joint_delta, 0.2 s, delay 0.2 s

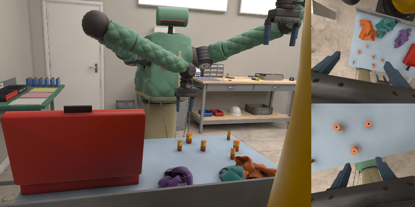R joints 108 28 -115 136 89 -68 105, 474 -16 196, -1 -1 -100, -1 -100 1, 62. L joints 122 42 -103 91 113 -98 48, 806 237 552, 0 0 -100, 0 -100 0, 110. Torso joints 756. Base. Camera 1623 -450 504, -95 23 -22, 22 97 4

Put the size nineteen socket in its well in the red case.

R469433508485467506565500 L501499500501500500502500 B500500500
